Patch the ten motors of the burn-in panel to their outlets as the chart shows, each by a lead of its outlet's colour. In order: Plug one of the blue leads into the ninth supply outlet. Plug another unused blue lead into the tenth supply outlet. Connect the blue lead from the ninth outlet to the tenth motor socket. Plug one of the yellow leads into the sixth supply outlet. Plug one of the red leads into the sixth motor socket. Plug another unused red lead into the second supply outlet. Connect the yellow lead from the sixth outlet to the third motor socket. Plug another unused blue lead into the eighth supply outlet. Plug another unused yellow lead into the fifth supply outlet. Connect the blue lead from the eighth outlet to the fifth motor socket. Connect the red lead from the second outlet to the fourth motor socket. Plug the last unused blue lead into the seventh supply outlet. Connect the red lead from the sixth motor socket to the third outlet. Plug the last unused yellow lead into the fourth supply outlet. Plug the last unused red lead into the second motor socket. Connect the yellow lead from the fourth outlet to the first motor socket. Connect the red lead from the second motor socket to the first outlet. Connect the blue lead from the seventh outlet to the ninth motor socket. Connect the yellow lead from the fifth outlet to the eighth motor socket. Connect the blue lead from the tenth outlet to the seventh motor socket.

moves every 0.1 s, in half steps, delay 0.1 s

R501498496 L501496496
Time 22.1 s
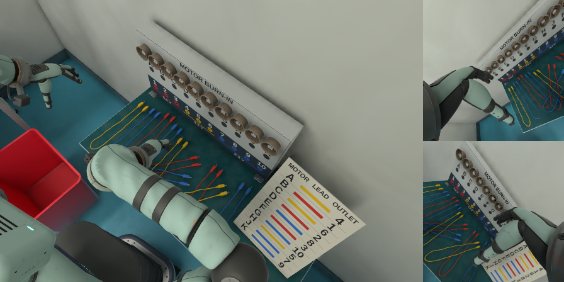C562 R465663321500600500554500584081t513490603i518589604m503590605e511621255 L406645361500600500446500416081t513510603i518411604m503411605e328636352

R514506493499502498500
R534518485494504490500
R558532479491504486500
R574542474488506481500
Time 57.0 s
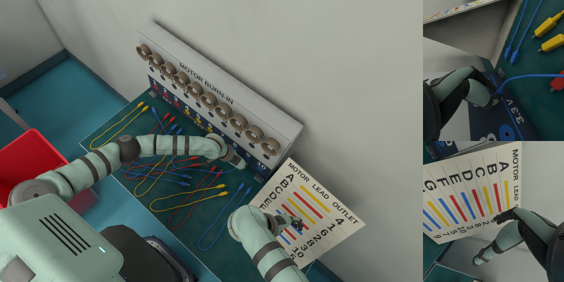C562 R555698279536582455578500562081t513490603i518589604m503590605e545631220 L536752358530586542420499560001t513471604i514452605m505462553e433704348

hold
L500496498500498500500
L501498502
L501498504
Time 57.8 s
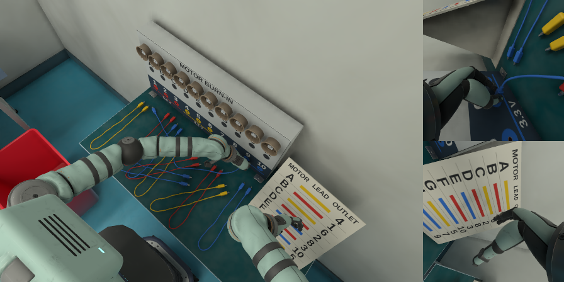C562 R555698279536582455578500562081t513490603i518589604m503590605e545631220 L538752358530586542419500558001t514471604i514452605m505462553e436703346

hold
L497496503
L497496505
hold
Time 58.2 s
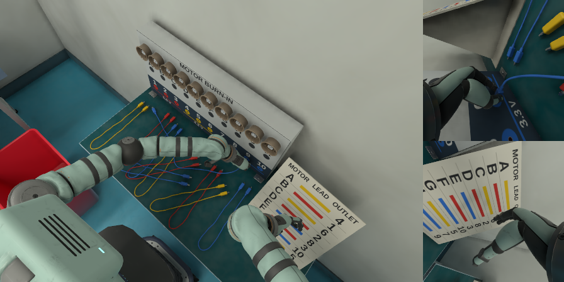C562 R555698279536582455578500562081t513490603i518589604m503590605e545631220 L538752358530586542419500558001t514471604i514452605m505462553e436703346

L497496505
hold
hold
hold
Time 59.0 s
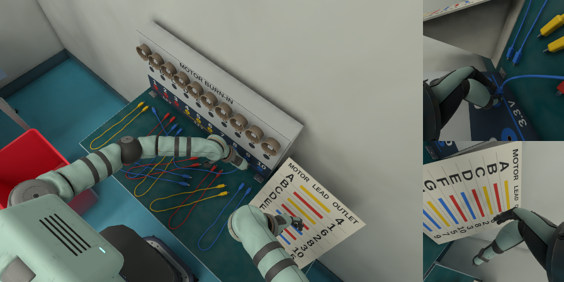C562 R555698279536582455578500562081t513490603i518589604m503590605e545631220 L537752358530586542419500558002t513471604i514452605m505462553e434703347

L490494491
hold
hold
hold
hold
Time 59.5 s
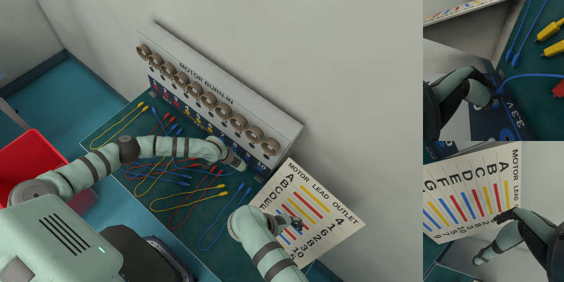C562 R555698279536582455578500562081t513490603i518589604m503590605e545631220 L536752356530586542419500558002t513471604i514452605m505462553e433704348

L500498500500504500500
L501498502500510500500
L503496503500510502500
L501496502498508501500
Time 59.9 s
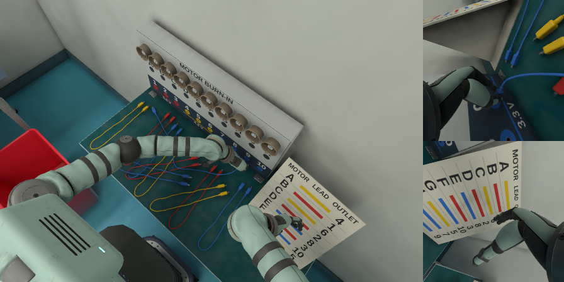C562 R555698279536582455578500562081t513490603i518589604m503590605e545631220 L537752357531586541421499562002t513471604i514452605m505462553e434704348

L500498502498506500500
L500498502
L500496502
L501496504
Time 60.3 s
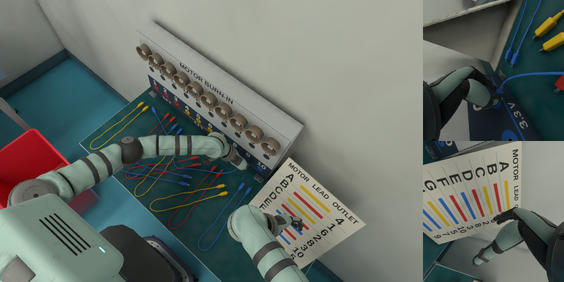C562 R555698279536582455578500562081t513490603i518589604m503590605e545631220 L538752357533586539424500565002t513471604i514452605m505462553e435703347

L501496504
L501496502
L501496504
hold
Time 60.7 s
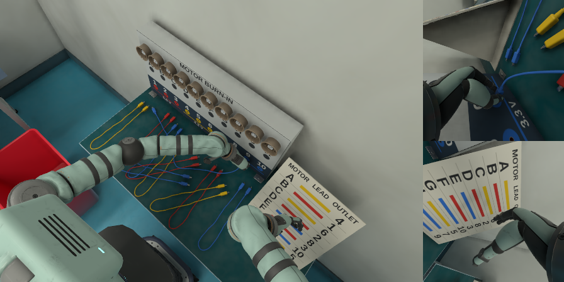C562 R555698279536582455578500562081t513490603i518589604m503590605e545631220 L538752358533586539424500565002t515471604i514452605m505462553e437703346

hold
hold
hold
hold
L497494503
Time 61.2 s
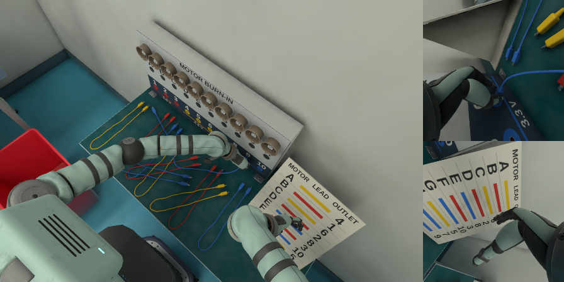C562 R555698279536582455578500562081t513490603i518589604m503590605e545631220 L539752358533586539424500565001t515471604i514452605m505462553e437703346

hold
hold
hold
L492496498
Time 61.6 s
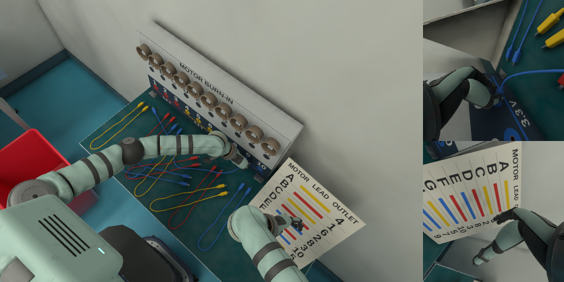C562 R555698279536582455578500562081t513490603i518589604m503590605e545631220 L538752358533586539424500565001t515471604i514452605m505462553e437703346

L489496493
L486498489
L484498488
L490496491
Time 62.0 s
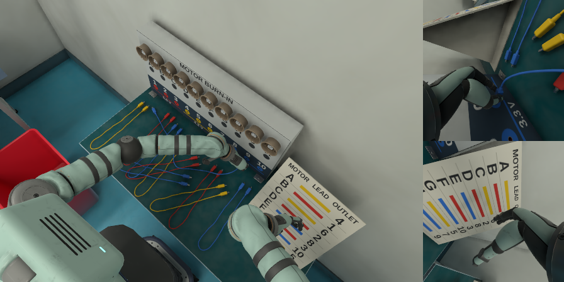C562 R555698279536582455578500562081t513490603i518589604m503590605e545631220 L537752357532586539424500565001t514471604i514452605m505462553e435703347

hold
hold
hold
L480496487
L457496482
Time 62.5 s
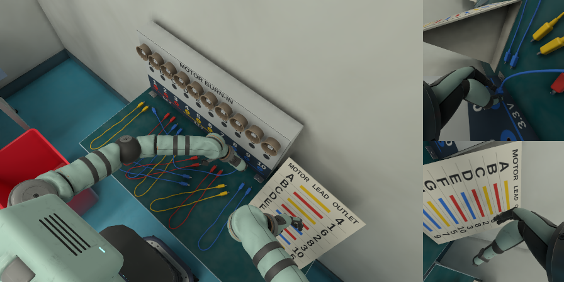C562 R555698279536582455578500562081t513490603i518589604m503590605e545631220 L536752356533586539424500565001t514471604i514452605m505462553e433704348

L433498505503502497500
L418500534505502495500e419508540
L411502547505502495500
L413506547505504495500
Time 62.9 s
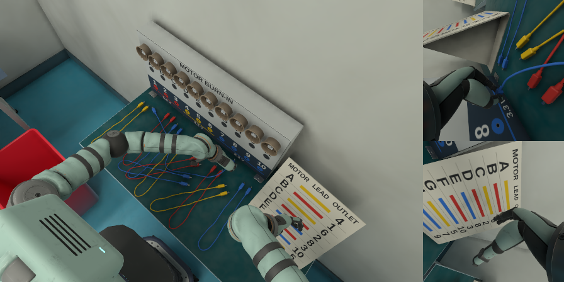C562 R555698279536582455578500562081t513490603i518589604m503590605e545631220 L524752358535584541424500565001t514471604i514452605m505462553e419706355

L432522535505502497500
L458538523502500499500t501479491i504521490
L479538511
L493532503
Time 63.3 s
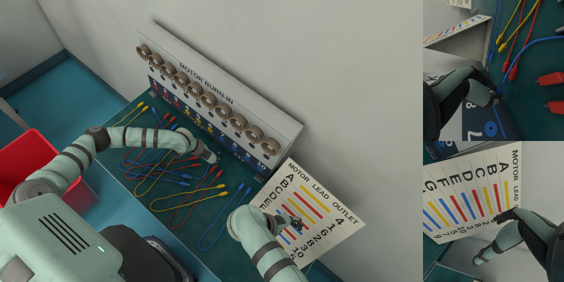C562 R555698279536582455578500562081t513490603i518589604m503590605e545631220 L509757366538582543425500566001t514471604i513452605m505462553e405709359

L499528498
L497522497
L496512499
hold
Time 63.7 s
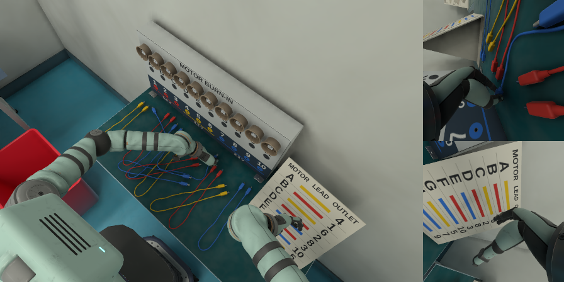C562 R555698279536582455578500562081t513490603i518589604m503590605e545631220 L509764367537582543425500566001t514471604i513452605m505462553e405712357

hold
hold
L499496498
hold
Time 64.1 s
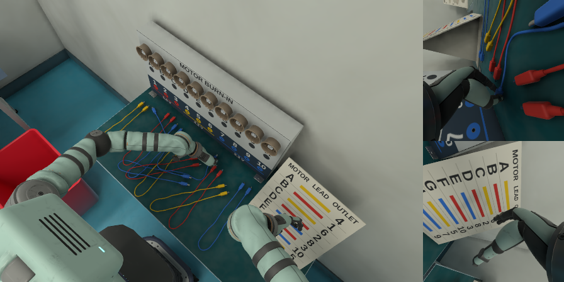C562 R555698279536582455578500562081t513490603i518589604m503590605e545631220 L509765367537582543425500566001t514471604i513452605m505462553e405712357

L501496496
hold
hold
hold
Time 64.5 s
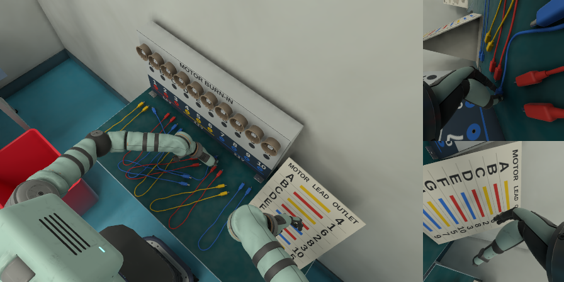C562 R555698279536582455578500562081t513490603i518589604m503590605e545631220 L509765367537582543425500566001t514471604i513452605m505462553e405712357

hold
Lt500489497i502511496
Lt499500500i500501500
Lt500501500i500499500
Lt500501500i500498500
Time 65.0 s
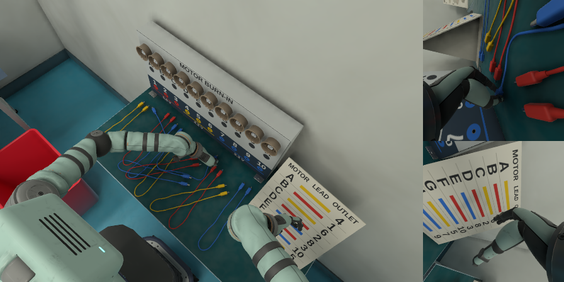C562 R555698279536582455578500562081t513490603i518589604m503590605e545631220 L509765367537582543425500566004t513473604i513451606m505462553e405712357

Lt501501499i500498499
Lt500502500i499498500
Lt500505500i500494500m500500502
Li500495500m500501506
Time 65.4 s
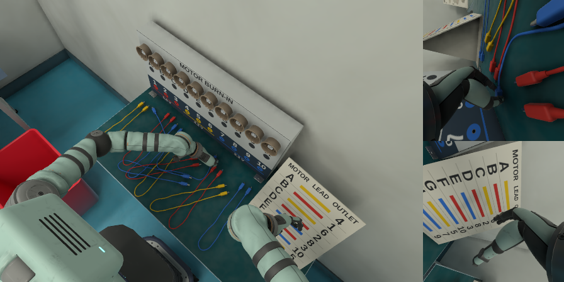C562 R555698279536582455578500562081t513490603i518589604m503590605e545631220 L509765367537582543425500566007t514475604i513448605m505462553e405712357

Lt499503501m500500504
Lm500500502
Lm500500502
hold
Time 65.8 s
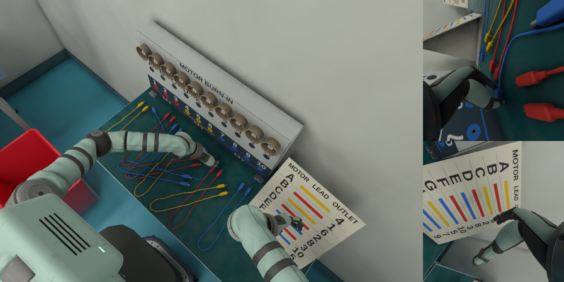C562 R555698279536582455578500562081t513490603i518589604m503590605e545631220 L509765367537582543425500566013t513479605i513443605m505463557e405712357

hold
L499494498500494498500m500500502
L499492498500488498500
L499492498500486500500m500500502
L499492498500486500500m500500502
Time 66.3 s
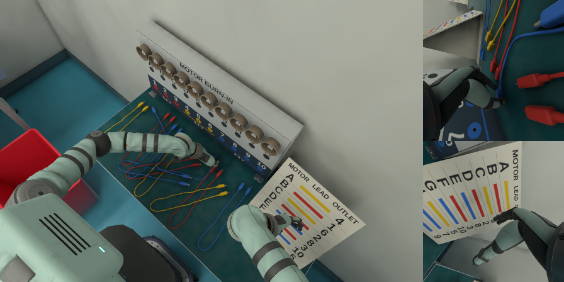C562 R555698279536582455578500562081t513490603i518589604m503590605e545631220 L509764367536582545422500562013t513479605i513443605m505464560e405713356

L499492496502486500500
L500492498502484500500
L500492498500484500500
L499494498500486500500
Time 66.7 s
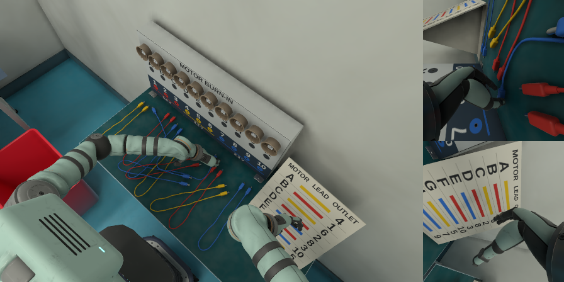C562 R555698279536582455578500562081t513490603i518589604m503590605e545631220 L509763367530582549415500553013t513479605i513443605m505464562e405715355

L500492498500486498500
L500492498500484498500
L499492498500484500500
L499492498502486500500
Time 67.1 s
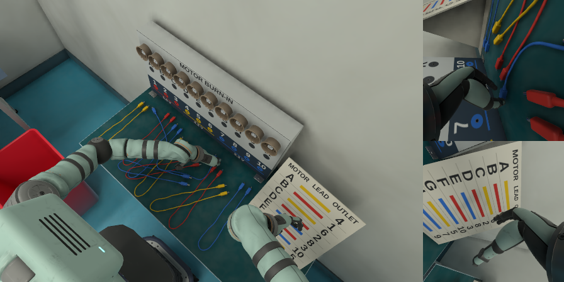C562 R555698279536582455578500562081t513490603i518589604m503590605e545631220 L509762367525582552410500543013t513479605i513443605m505464562e405718352

L500492498502486500500
L500492498500486500500
hold
hold
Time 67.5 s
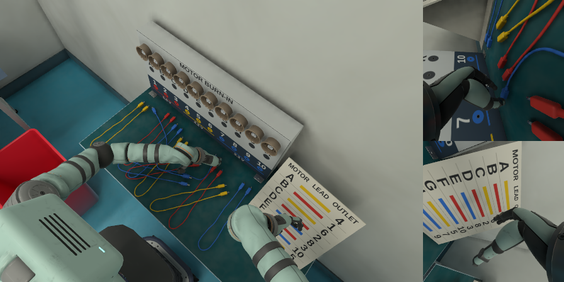C562 R555698279536582455578500562081t513490603i518589604m503590605e545631220 L509761366519582554406500533013t513479605i513443605m505464562e406721350

hold
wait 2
L498498501
hold
hold
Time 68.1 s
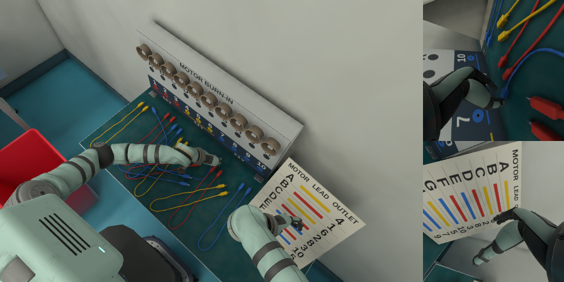C562 R555698279536582455578500562081t513490603i518589604m503590605e545631220 L509761367518582554405500532013t513479605i513443605m505464562e406721350

hold
L497506497
L497514497
L499514498
L500512500
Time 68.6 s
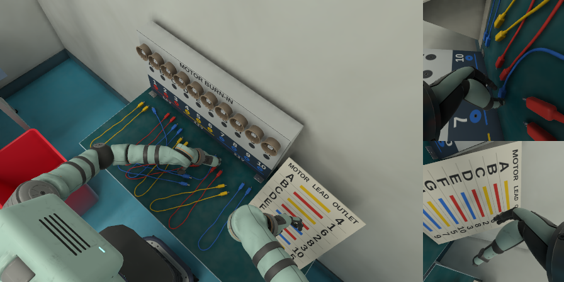C562 R555698279536582455578500562081t513490603i518589604m503590605e545631220 L509763367518582554405500532013t513479605i513443605m505464562e406722349

L498508500
L499500498500502498500
hold
L498496500500500500500
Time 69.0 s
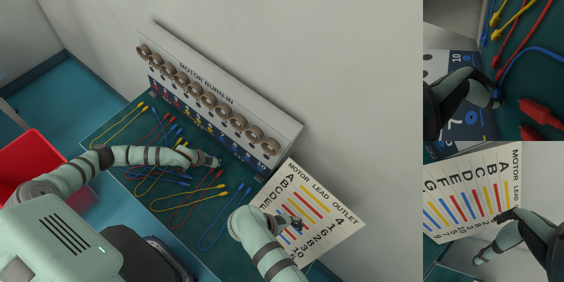C562 R555698279536582455578500562081t513490603i518589604m503590605e545631220 L509766367519582554406500533013t512478605i513443605m505464562e406722348

hold
Lt500496499i499502500
Lt500493499i500504500
Lt500494500i500504500
Li500505500
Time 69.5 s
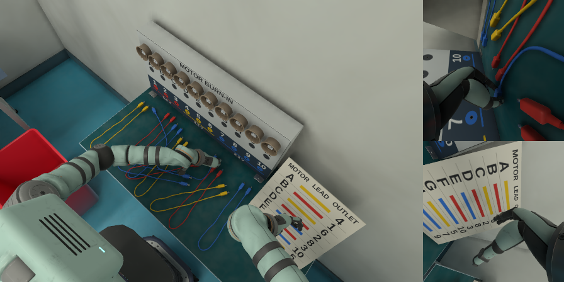C562 R555698279536582455578500562081t513490603i518589604m503590605e545631220 L509766367519582554406500533007t513474604i513445605m505464562e406722349

Lt500497500i500505500
Lt500495500i500505500
Lt500499500i500501500
Lt501493498i501507498m500500499
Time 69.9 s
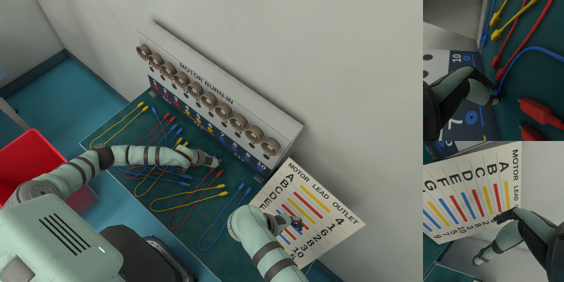C562 R555698279536582455578500562081t513490603i518589604m503590605e545631220 L509765367519582554406500533003t513472605i513449606m505464562e406722349

Lt501487495i502513495m500500497
Lt502484493i503516493
Lm500500497
Lt502483494i503516494m500500497
